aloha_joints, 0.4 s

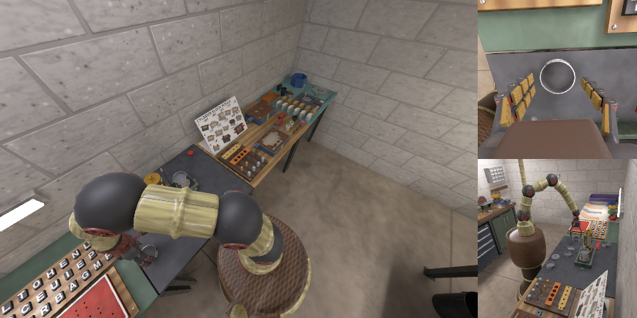R joints -38 22 40 90 1 29 -52, 452 338 66, 0 0 -100, 100 0 0, 96. Torso joints 276. Base. Camera 25 138 960, 40 -48 -78, -77 -64 0
[-0.672, 0.376, 0.691, 1.567, 0.014, 0.504, -0.911, 0.72, 0.276, 0.000, 0.000, 0.000]

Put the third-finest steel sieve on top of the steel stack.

[-0.672, 0.425, 0.710, 1.541, 0.015, 0.463, -0.911, 0.52, 0.276, 0.000, 0.000, 0.000]
